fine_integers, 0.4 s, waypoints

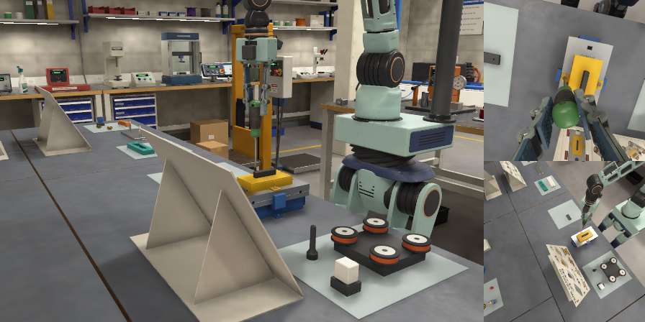R 403 -100 280, 0 0 -100, -44 90 1, 31. Base. Camera 1078 878 442, -52 -81 -26, -84 54 0
40317,-10002,27983,7159,-30549,-71,3082,0,0,0

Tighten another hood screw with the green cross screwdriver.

40562,-10350,28187,16539,-26652,-35,0,-3,5,1
